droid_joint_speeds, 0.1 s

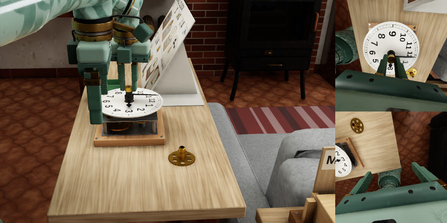R joints 133 36 -101 112 -99 106 -140, 456 -133 1001, 0 0 -100, 0 -100 0, 110. L joints 142 27 -132 108 138 -72 161, 499 151 910, 0 1 -100, 99 -16 0, 20. Torso joints 210. Base. Camera 533 -769 1304, 7 89 -46, 100 -7 1

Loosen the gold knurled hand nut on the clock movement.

[0.00, 0.00, 0.00, 0.00, 0.00, 0.00, 0.00, 0.00, 0.02, 0.02, -0.01, 0.02, 0.00, 0.00, 0.04, 0.72, 0.000, 0.000, 0.000, 0.00]
